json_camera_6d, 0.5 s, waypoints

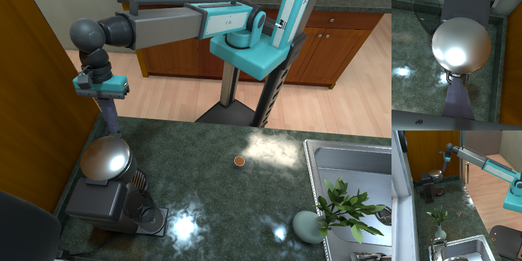R -253 -9 657, -2 78 63, -99 -8 7, 0. Camera 833, -2 -56 -83
{"arm": {"position": [-0.253, -0.009, 0.657], "rotation": [-0.107, 0.625, -0.774, -0.994, -0.082, 0.072], "gripper": 0.000}}

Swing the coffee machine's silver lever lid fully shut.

{"arm": {"position": [-0.253, 0.002, 0.674], "rotation": [-0.107, 0.626, -0.773, -0.994, -0.082, 0.071], "gripper": 0.000}}
